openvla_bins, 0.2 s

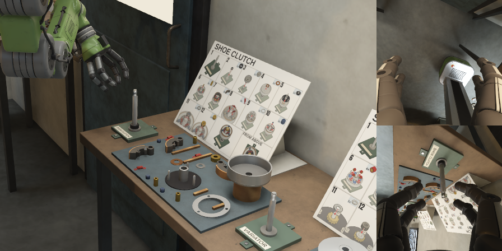R -224 -136 1646, 53 84 13, 42 -39 82, 55, tips 19 -36 147, 18 35 146, -18 35 147, -18 -35 147. L -435 -267 1886, -6 90 43, 82 29 -50, 126, tips 18 74 147, 18 -74 147, -18 -74 147, -18 74 147. Base. Camera 762, 5 -90 -43

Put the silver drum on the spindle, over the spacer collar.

156 131 99 134 123 139 174 128 119 128 128 137 128 128 137 128 128 119 128 128 128 128 128 128 128 255 128 128 128 128 128 128 128 128 128 128 128 128 128 128 128
